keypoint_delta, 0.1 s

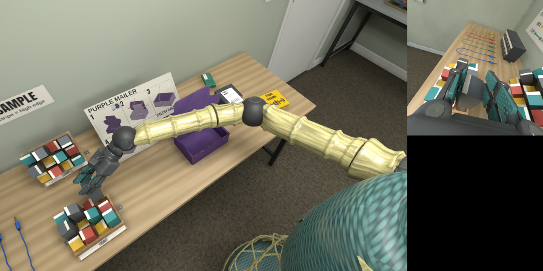R -391 825 334, -66 56 -51, -62 0 79, 39. Base. Camera 1053, 3 83 56, 100 -4 0

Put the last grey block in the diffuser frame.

R501512499494500507505500493 B500500500
